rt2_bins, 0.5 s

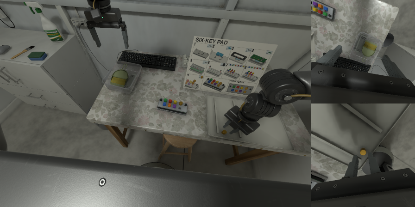R 374 -321 60, 0 0 -100, -78 -63 0, 27. L 588 235 325, 0 0 -100, 0 100 0, 110. Base. Camera 121 7 602, 56 5 -83, 10 -100 0

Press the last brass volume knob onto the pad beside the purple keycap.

0 128 128 103 127 129 128 192 128 128 128 128 128 128 0 128 128 128
